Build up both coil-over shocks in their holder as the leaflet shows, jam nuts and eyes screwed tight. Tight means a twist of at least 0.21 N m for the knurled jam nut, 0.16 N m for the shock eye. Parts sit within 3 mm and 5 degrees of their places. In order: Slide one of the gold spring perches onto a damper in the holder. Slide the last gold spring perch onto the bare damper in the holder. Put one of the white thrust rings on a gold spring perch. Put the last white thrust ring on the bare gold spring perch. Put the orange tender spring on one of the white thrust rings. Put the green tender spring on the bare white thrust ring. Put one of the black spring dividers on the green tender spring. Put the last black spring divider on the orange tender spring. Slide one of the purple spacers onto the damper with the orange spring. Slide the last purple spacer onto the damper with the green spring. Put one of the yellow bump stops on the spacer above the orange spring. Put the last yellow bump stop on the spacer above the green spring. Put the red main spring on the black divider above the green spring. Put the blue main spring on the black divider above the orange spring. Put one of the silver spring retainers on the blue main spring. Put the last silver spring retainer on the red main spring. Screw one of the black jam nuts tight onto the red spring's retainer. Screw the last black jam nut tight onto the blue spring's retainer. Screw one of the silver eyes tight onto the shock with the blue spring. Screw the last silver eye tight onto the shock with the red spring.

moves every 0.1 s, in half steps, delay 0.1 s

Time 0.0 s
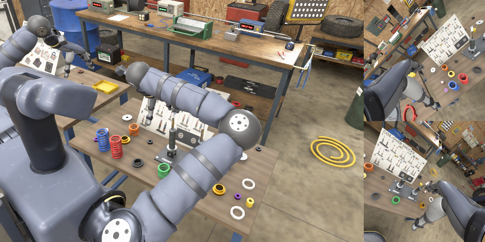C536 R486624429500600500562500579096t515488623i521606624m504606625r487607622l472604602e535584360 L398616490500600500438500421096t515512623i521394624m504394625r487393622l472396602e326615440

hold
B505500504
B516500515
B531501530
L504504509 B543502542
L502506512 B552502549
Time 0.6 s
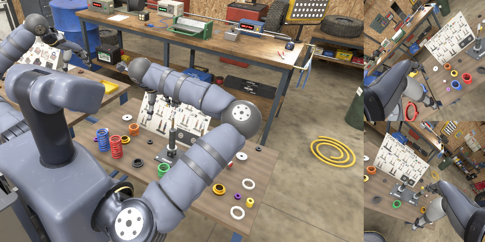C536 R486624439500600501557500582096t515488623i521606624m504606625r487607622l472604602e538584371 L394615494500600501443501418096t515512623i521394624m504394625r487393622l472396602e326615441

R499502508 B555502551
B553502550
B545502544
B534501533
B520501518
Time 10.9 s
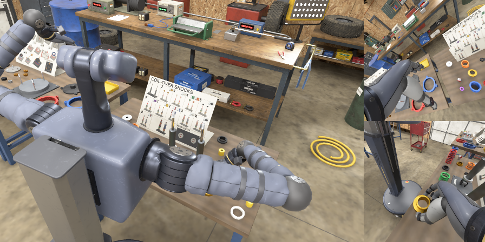C536 R537702417485589458406500533034t515514624i515580625m507545563r490541557l478542551e583636359 L380616512500600500461500408096t515512623i521394624m504394625r487393622l472396602e323615446

R499400527
R500402533
R499404539
R496408547
R493412554e502480557
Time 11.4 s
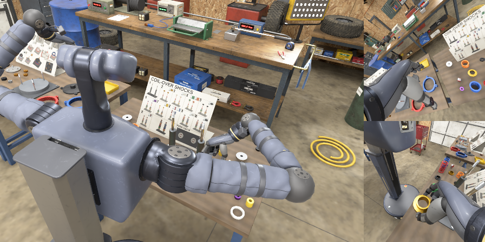C536 R537674425485589458406500533034t514514624i515580625m507545563r490542556l478542551e584631363 L380616512500600500461500408096t515512623i521394624m504394625r487393622l472396602e323615446

R492416560e498474569
R492422568
R489430575
R485442584
R483458588
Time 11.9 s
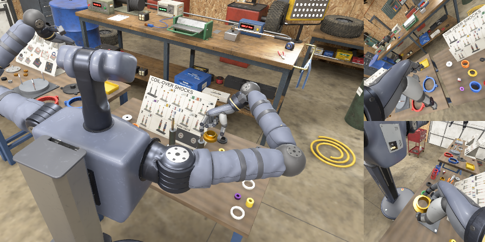C536 R535652443484589457406499533034t514514624i515580625m507545563r490542556l478542551e583625383 L380616512500600500461500408096t515512623i521394624m504394625r487393622l472396602e323615446

R481480585
R480500573
R486514547
R494518523e491498518
R499512506t502515498r500501500
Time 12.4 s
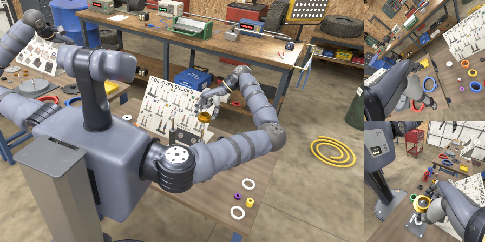C536 R530647463484589457406500533034t514514624i515580625m507545563r490542556l478542551e576623404 L380616513500600500461500408096t515512623i521394624m504394625r487393622l472396602e323615446

hold
hold
hold
hold
R500510500
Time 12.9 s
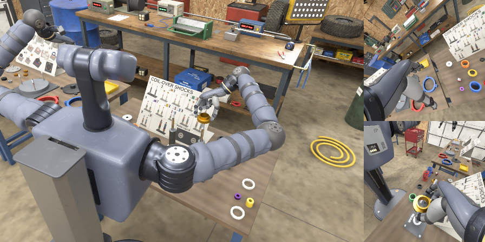C536 R530649464485589457406500533034t515514624i515580625m507545563r490543556l478542551e575623404 L380616512500600500461500408096t515512623i521394624m504394625r487393622l472396602e323615446

R502526498500500498500
R502548498
R502566498
R500576500
R500580500e501530494
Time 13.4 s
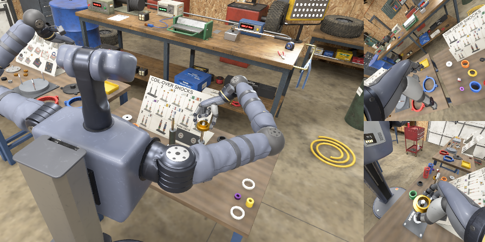C536 R530661464485589457406501533034t515514624i515580625m507545563r490543556l478542551e576627403 L380616512500600500461500408096t515512623i521394624m504394625r487393622l472396602e323615446

R500574500e500524498
R500562500502500500500
R500544498
R500526498
R500522500
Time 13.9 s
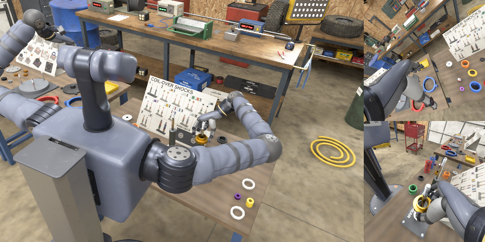C536 R530678464485589457406500533034t515514624i515580625m507545563r490543556l478542551e576635402 L380616512500600500461500408096t515512623i521394624m504394625r487393622l472396602e323615446

R500526500
R500544500
R500562500
R500576500e492528503
R500580500e491528506
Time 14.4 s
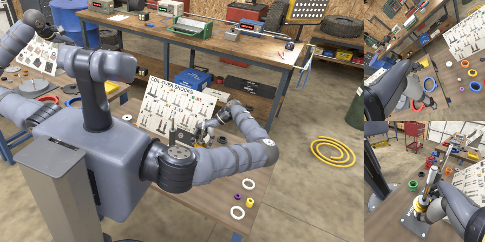C536 R530690464485589458406500533034t515514624i515580625m507545563r490543556l478542551e575640402 L380616512500600500461500408096t515512623i521394624m504394625r487393622l472396602e323615446

R500572500e491528504
R500558498e491524508
R500540500
R500522500
R500508500
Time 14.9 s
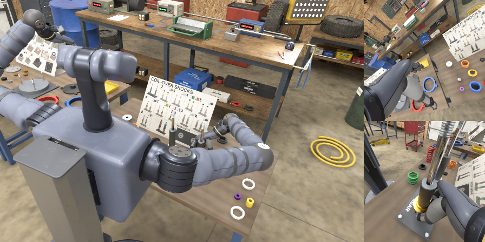C536 R530706464485589457406500533034t515514624i515580625m507545563r490543556l478542551e572646404 L380616512500600500461500408096t515512623i521394624m504394625r487393622l472396602e323615446

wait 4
Rt500508499i500493499
Rt499500500i500499500
Rt500499500i500501500
Rt500498500i500503500
Rt500497500i500504500
Rt500492500i500507500m500499503r500499502l500499501
Ri500506500m500499507r500498504l501498505
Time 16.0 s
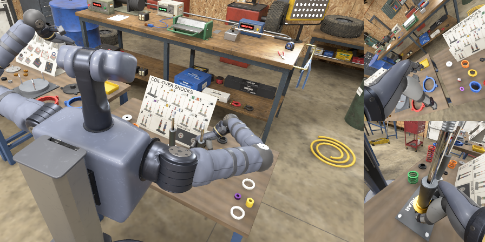C536 R530707464485589458406500533042t515508624i515586625m507544563r490542557l478542551e572647404 L380616512500600500461500408096t515512623i521394624m504394625r487393622l472396602e323615446

Rm500499508r500499503l500499503
Rm499500506r500499506l501498503
Rm499500504l501498503
Rm500500503r500499505
Rr500500502
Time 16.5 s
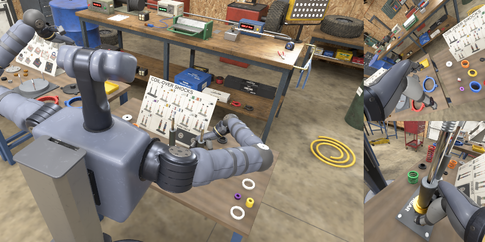C536 R530707464485589458406500533048t515503624i515589625m506543572r490540564l479538557e572647404 L380616512500600500461500408096t515512623i521394624m504394625r487393622l472396602e323615446

Rr500500502l500500501
Rm500500501r500500501l500500501
hold
Rl500501501 Lm500501500
Li498500500m500515500r500508501l500501501
Rm500501501 Li496500500m500547485r500538496l502520507
Li495500500m501554465r502562471l505552498
Lm502539454r503551451l507561471
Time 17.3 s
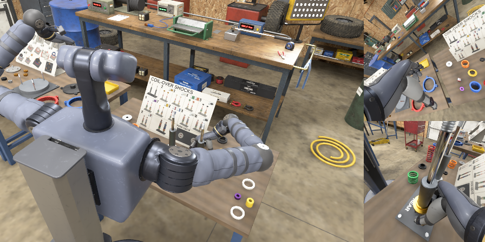C536 R530707464485589458406500533049t515503624i515589625m506544575r490540566l478539559e572647404 L380616512500600500461500408084t515512623i518395624m504430617r487422620l473410608e323615446

Li498500500m502516466r503523453l505538452
Lm501504484l502511465
Rm499500500 Ll500499484
Lr500500498
R501496504 Lr500500499
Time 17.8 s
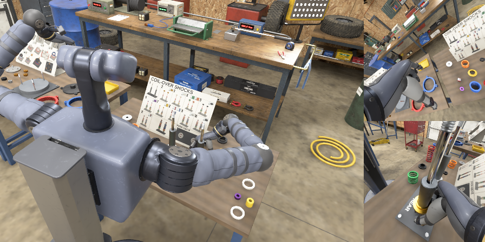C536 R530707464485589458406500533049t515503624i515589625m506544575r490540566l478539559e572647404 L380616512500600500461500408072t515512623i515395624m506456575r490460567l479461561e323615446

R504486509 Ll500500499
R513474516500502500500m501500499
R526466522500506500500
R546458520500514500500
R567450512500524500500
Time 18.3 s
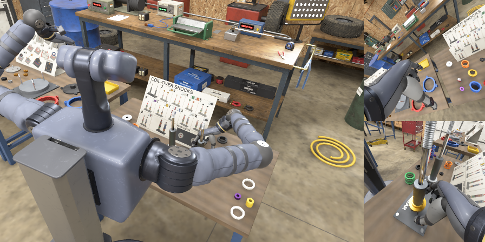C536 R534701468484589458407500537049t515503624i515589625m506544574r490540566l478539559e572645406 L380616512500600500461500408072t515512623i515394624m506456575r490460566l478461560e323615446

R582446504500532500500
R590446494500538500500e528468452
R593446485500544500500e530468442
R592444480500548500500e530468430
R591446474500552500500
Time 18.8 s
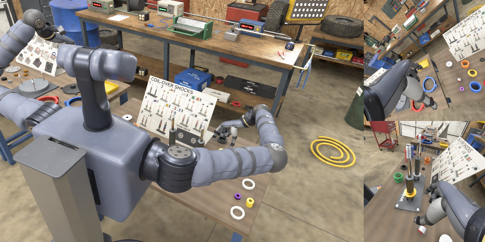C536 R557686467470589467426500567049t515503624i515589625m506544574r490540566l478539559e578637395 L380616512500600500461500408072t515512623i515394624m506456575r490460566l478461560e323615446

R590444468500554500500
R589442464500554500500
R587442462500556500500
R584442459500556500500
R580440457500554500500
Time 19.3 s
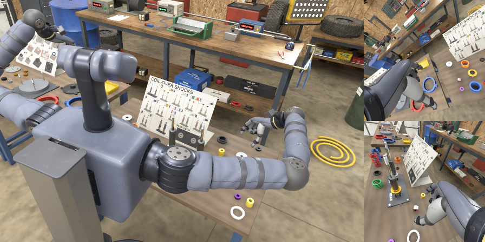C536 R581670458457589486470500595049t515503624i515589625m506544574r490540566l478539559e584631372 L380616512500600500461500408072t515512623i515394624m506456575r490460566l478461560e323615446

R577440456500552500500
R577440454500550500500
R575438452500548500500
R570436451498544500500
R567438452500538500500
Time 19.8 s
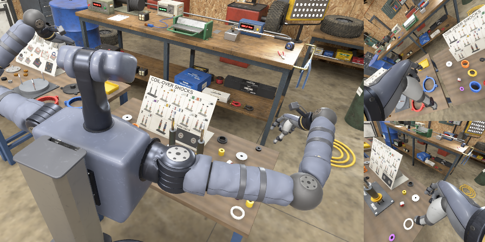C536 R603653446455589508518500598049t515503624i515589625m506544574r490540566l478539559e583626353 L380616512500600500461500408072t515512623i515394624m506456575r490460566l478461560e323615446

R561444455500530498500
R554450460500520498500
R545458466500512500500
R536470473
R527478483
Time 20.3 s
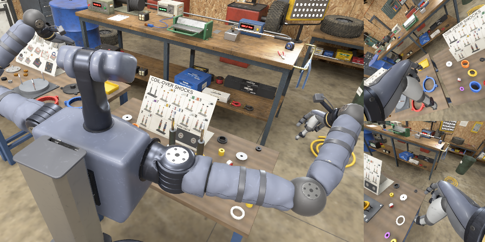C536 R618639435458589518539500592049t515503624i515589625m506544574r490540566l478539559e582623347 L380616512500600500461500408072t515512623i515394624m506456575r490460566l478461560e323615446

R517488491498500500500
hold
hold
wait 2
L500502500
L498506500498502498500
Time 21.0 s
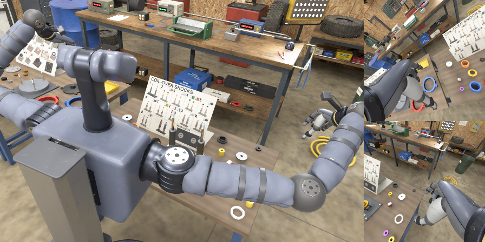C536 R621637434458589517539501592049t515503624i515589625m506544574r490540566l478539559e582623349 L380616512500600500461500408072t515512623i515394624m506456575r490460566l478461560e323615446

L496512499496504499500
L496516499493506497500
R500500498 L496518499491508496500
L496522499489510496500
L498526498489514496500
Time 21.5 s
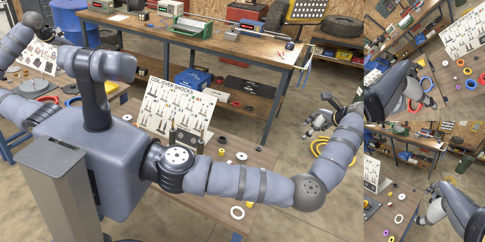C536 R621637433458589517539501592049t515503624i515589625m506544574r490540566l478539559e582623349 L379620512503600494456496410072t515512623i515394624m506456575r490460566l478461560e323618447

L500530498489516494500
L504532499488518492500
L508532499488520492500
L512532498488522490500e500508502
R500500500 L518534499488526490500
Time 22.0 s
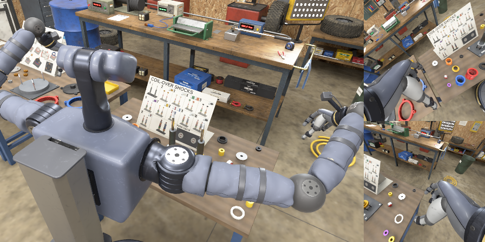C536 R621637433458589517539501592049t515503624i515589625m506544574r490540566l478539559e582623349 L381629511507598482440490420072t515512623i515394624m506456575r490460566l478461560e324623447

L524532500488530490500e498448488
L528530497488532488500e535580561
L532526496489534486500e537596569
L557530502489548486500e547574579
L570528504490554488500e545536569
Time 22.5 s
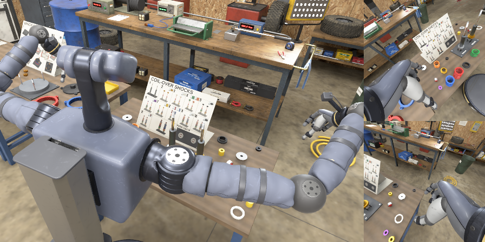C536 R621637433458589517539501592049t515503624i515589625m506544574r490540566l478539559e582623349 L385636510512595471423490437072t515512623i515394624m506456575r490460566l478461560e325627450

L571520499492552489500e541514560
L556510496494542491500e532500543
L546504496496538491500e529492537
L544502496498538490500e529486536
Re498494498 L542498499501536492500e529484536
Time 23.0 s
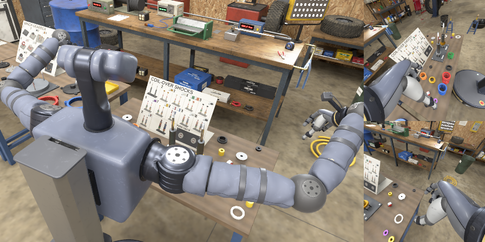C536 R621637433458589517539501592049t515503624i515589625m506544574r490540566l478539559e582623349 L401640509505592461403496477072t515512623i515394624m506456575r490460566l478461560e336631465

L542494499501534494500e530480533
L540492497501532494500e528470532
Re500502500 L534488496501530496500e529466525
Re500502500 L528486499502528498500e529464523
L524486500504526497500e526464520
